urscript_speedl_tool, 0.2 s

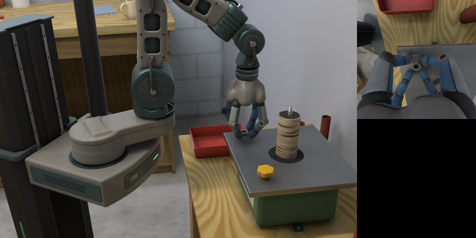R 167 533 997, -1 100 0, 75 1 -66, 36, tips 0 -30 156, 29 0 156, 0 25 158, -26 0 158. Base. Camera 712, -2 44 90, 100 4 0

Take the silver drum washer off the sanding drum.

speedl(in_tool([0.000, 0.000, 0.047, -0.02, 0.01, 0.04]), a=5)
rq_move(222)
set_thumb([0.000, 0.000, 0.000])
set_index([0.000, 0.000, 0.000])
set_middle([0.000, 0.000, 0.000])
set_ring([0.000, 0.000, 0.000])
set_base([0.000, 0.000, 0.00])
